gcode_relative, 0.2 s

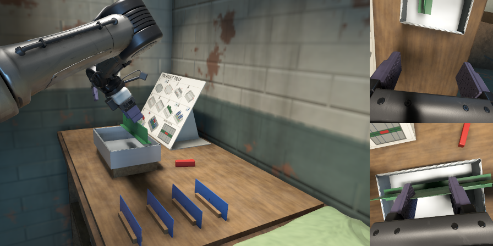R 626 -20 983, 50 -25 -83, -44 -90 0, 55. L 700 183 1009, -16 -30 -94, -89 46 0, 94. Camera -37 -682 1203, 80 54 -26, 57 -82 3

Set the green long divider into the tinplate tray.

T1 G91 G1 X-12.6 Y20.4 Z-0.5 A0.1 B-0.2 C-0.6 S45.4
